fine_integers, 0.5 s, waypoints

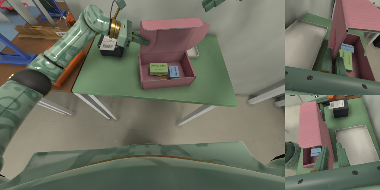R 637 -260 255, 0 77 -64, 100 0 -1, 20. L 595 -40 147, 0 -91 -41, -100 0 0, 6. Base. Camera 191 -3 452, 43 -2 -90, -5 -100 0
63734,-25984,25518,-16990,-16958,-7912,2039,59450,-3972,14701,15163,-15154,9763,617,0,0,0

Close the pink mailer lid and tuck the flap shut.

63547,-29053,16683,-15490,-15379,-9534,4039,59450,-3983,14650,15177,-15166,9729,0,-10,2,-2
